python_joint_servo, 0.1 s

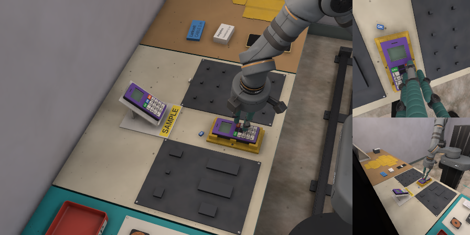R joints 78 -101 30 120 -32 36 3, 418 -81 836, 11 -17 -98, 48 -85 20, 25. Torso joints 698. Camera 265 735 1830, 27 -59 -76, -94 -34 -7
arm.servo_j([1.369, -1.759, 0.522, 2.086, -0.552, 0.622, 0.053])
arm.gripper.move(0.025)
torso.move(0.698)

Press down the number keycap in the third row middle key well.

arm.servo_j([1.375, -1.760, 0.563, 2.078, -0.583, 0.594, 0.096])
torso.move(0.697)
